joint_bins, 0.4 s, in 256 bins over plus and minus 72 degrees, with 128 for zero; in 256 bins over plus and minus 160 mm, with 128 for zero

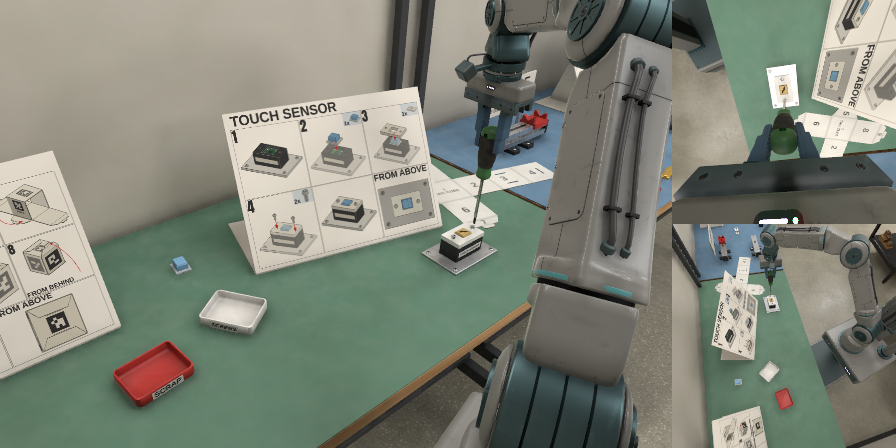R joints 77 37 28 72 -18 75 -124, 350 -515 235, -1 0 -100, 96 -27 -1, 31. Torso joints 460. Base. Camera 29 373 636, 50 -67 -54, -79 -61 2

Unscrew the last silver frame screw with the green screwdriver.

120 126 113 127 138 128 204 60 127 128 128 128
